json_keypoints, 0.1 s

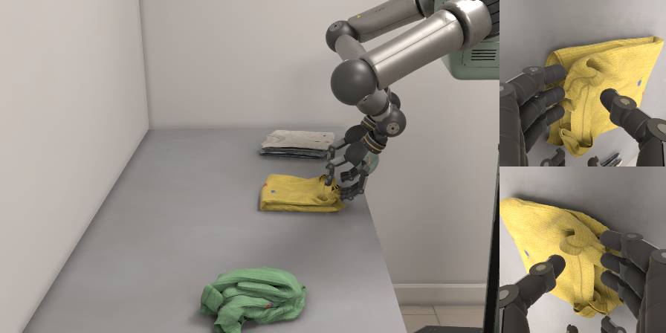R 395 -45 67, 57 9 -81, -82 0 -58, 34, tips 0 -27 145, 23 25 147, 0 25 146, -23 25 147. L 395 91 67, 58 -10 -81, 81 -1 58, 34, tips 0 27 145, 23 -25 147, 0 -25 146, -23 -25 146. Base. Camera 393 1885 763, 13 -93 -33, -99 -12 -3
{"right": {"points": [326.4, -55.8, 164.7, 417.4, -45.3, 82.6, 373.2, -45.3, 51.4], "thumb": [0.0, -26.6, 145.4], "index": [23.0, 25.1, 146.6], "middle": [0.0, 25.2, 146.5], "ring": [-23.0, 25.0, 147.1]}, "left": {"points": [325.9, 102.4, 164.7, 417.3, 90.6, 83.1, 373.1, 90.9, 51.7], "thumb": [0.0, 26.7, 145.0], "index": [23.0, -25.1, 146.5], "middle": [0.0, -25.2, 146.4], "ring": [-23.0, -25.3, 146.4]}, "base": [0.0, 0.0, 0.000]}

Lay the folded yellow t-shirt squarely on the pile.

{"right": {"points": [322.2, -55.1, 178.9, 409.9, -44.4, 92.9, 362.1, -44.3, 62.7], "thumb": [0.0, -28.3, 145.4], "index": [23.0, 25.7, 146.6], "middle": [0.0, 25.8, 146.4], "ring": [-23.0, 26.9, 147.1]}, "left": {"points": [323.3, 104.6, 177.7, 411.2, 92.9, 92.1, 363.6, 93.3, 61.8], "thumb": [0.0, 27.4, 145.0], "index": [23.0, -25.6, 146.5], "middle": [0.0, -25.8, 146.4], "ring": [-23.0, -25.9, 146.4]}, "base": [-0.1, 0.0, 0.000]}
